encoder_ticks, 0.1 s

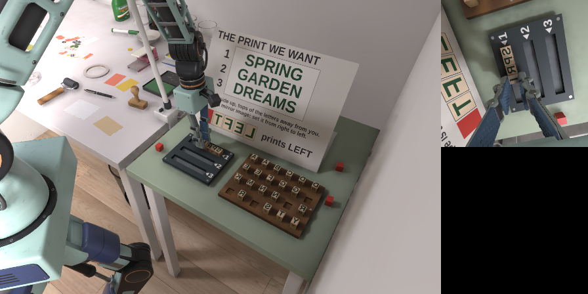R joints -34 44 10 109 -27 30 -70, 397 288 46, 7 -8 -99, -71 -70 0, 17. Torso joints 354. Base. Camera 316 -364 673, 14 69 -71, 98 -21 -1
1665,2544,2163,3290,1741,2391,1253,17,354,0,0,2048

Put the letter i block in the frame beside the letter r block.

1663,2550,2160,3289,1738,2386,1255,0,354,0,0,2048
